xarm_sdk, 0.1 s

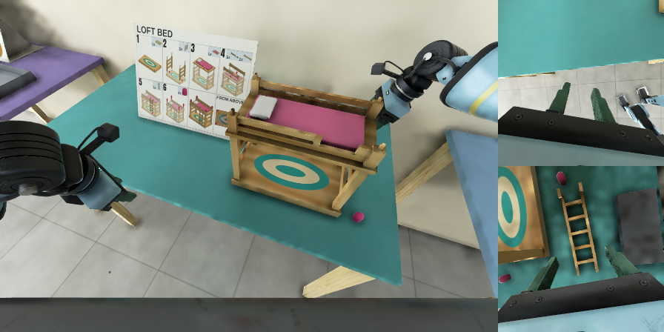R 663 -333 100, 10 37 -92, 96 -29 -1, 88. L 429 281 116, 34 3 -94, -61 -75 -24, 40. Base. Head 0 53. Camera 201 0 504, 60 0 -80, 0 -100 0
right.set_servo_cartesian([662.8, -333.1, 99.7, -179.4, -22.5, 72.7])
right.set_gripper_position(681)
left.set_servo_cartesian([428.8, 281.0, 116.1, -165.4, -14.1, -42.5])
left.set_gripper_position(310)
base.move(0.0, 0.0, 0.0)
head.move(0.1, 53.0)

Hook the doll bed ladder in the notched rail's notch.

right.set_servo_cartesian([662.8, -334.6, 71.8, -179.9, -22.7, 72.5])
left.set_servo_cartesian([428.5, 281.1, 116.3, -165.4, -14.1, -42.5])
head.move(0.2, 52.9)
